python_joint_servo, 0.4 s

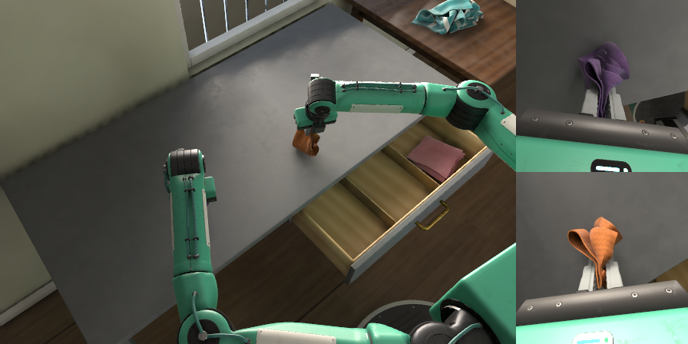R joints 92 2 -88 61 75 -90 76, 732 47 867, 24 -10 -96, -30 -95 3, 12. L joints 87 57 -80 80 86 -97 3, 656 460 865, 0 2 -100, -32 -95 -2, 12. Torso joints 483. Base. Camera 97 578 1842, 50 -27 -83, -50 -87 -2
right.servo_j([1.602, 0.026, -1.544, 1.059, 1.315, -1.569, 1.331])
right.gripper.move(0.012)
left.servo_j([1.516, 1.000, -1.397, 1.395, 1.500, -1.692, 0.059])
left.gripper.move(0.012)
torso.move(0.483)
base.move(0.000, 0.000, 0.000)

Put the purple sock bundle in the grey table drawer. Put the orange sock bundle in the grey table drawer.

right.servo_j([1.568, 0.221, -1.506, 1.354, 1.362, -1.626, 1.300])
right.gripper.move(0.006)
left.servo_j([1.481, 0.973, -1.378, 1.628, 1.513, -1.695, 0.429])
left.gripper.move(0.006)
torso.move(0.486)
